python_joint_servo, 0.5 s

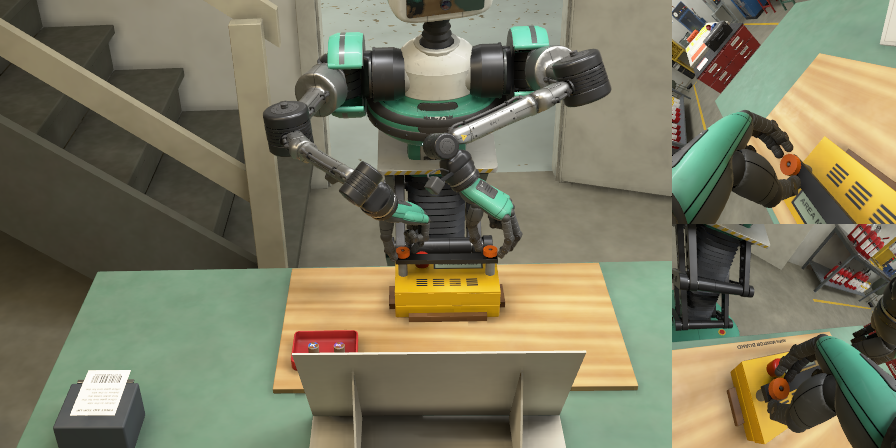R joints 99 23 -85 58 125 -99 -95, 535 -82 131, 1 2 -100, -69 73 1, 30, tips 15 24 124, 24 69 125, 6 69 125, -10 40 66, -21 39 60. L joints 119 16 -110 86 86 -105 135, 536 86 134, 0 0 -100, -33 -95 0, 30, tips 15 -24 124, 24 -69 125, 6 -69 125, -10 -41 64, -22 -40 58. Torso joints 233. Base. Camera 2077 -63 1151, -85 -8 -53, -6 100 -6
right.servo_j([1.721, 0.409, -1.477, 1.007, 2.184, -1.725, -1.654])
right.gripper.move(0.030)
right.move_thumb(0.015, 0.024, 0.124)
right.move_index(0.024, 0.069, 0.125)
right.move_middle(0.006, 0.069, 0.125)
right.move_ring(-0.010, 0.040, 0.066)
right.move_little(-0.021, 0.039, 0.060)
left.servo_j([2.077, 0.273, -1.921, 1.501, 1.497, -1.827, 2.353])
left.gripper.move(0.030)
left.move_thumb(0.015, -0.024, 0.124)
left.move_index(0.024, -0.069, 0.125)
left.move_middle(0.006, -0.069, 0.125)
left.move_ring(-0.010, -0.041, 0.064)
left.move_little(-0.022, -0.040, 0.058)
torso.move(0.233)
base.move(0.000, 0.000, 0.000)

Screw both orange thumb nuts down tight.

right.servo_j([1.721, 0.405, -1.477, 1.001, 2.183, -1.727, -1.654])
right.gripper.move(0.028)
right.move_thumb(0.015, 0.026, 0.124)
right.move_index(0.024, 0.067, 0.125)
right.move_middle(0.006, 0.067, 0.125)
left.servo_j([2.075, 0.273, -1.922, 1.500, 1.495, -1.826, 2.352])
left.gripper.move(0.027)
left.move_thumb(0.015, -0.027, 0.124)
left.move_index(0.024, -0.067, 0.125)
left.move_middle(0.006, -0.066, 0.126)
left.move_ring(-0.010, -0.041, 0.066)
left.move_little(-0.021, -0.039, 0.060)
